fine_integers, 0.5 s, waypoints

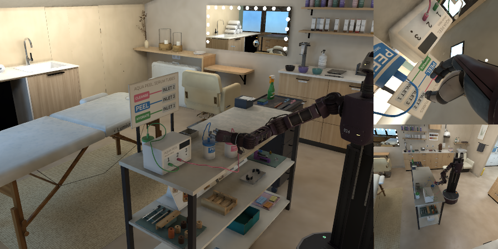R 622 -464 1024, -6 -100 4, 100 -6 7, 26, tips 12 20 105, 20 59 106, 5 58 106, -8 34 55, -18 33 48. Base. Camera 1600 916 1713, -47 -81 -35, -86 51 0
62204,-46429,102431,12575,10948,-12198,2586,1213,2015,10478,2038,5877,10551,528,5844,10556,-829,3388,5455,-1810,3304,4776,0,0,0

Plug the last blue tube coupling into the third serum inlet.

62200,-46106,103379,12565,10901,-12221,2540,1233,2023,10481,2036,5946,10552,530,5837,10559,-830,3398,5456,-1756,3308,4970,10,-12,0
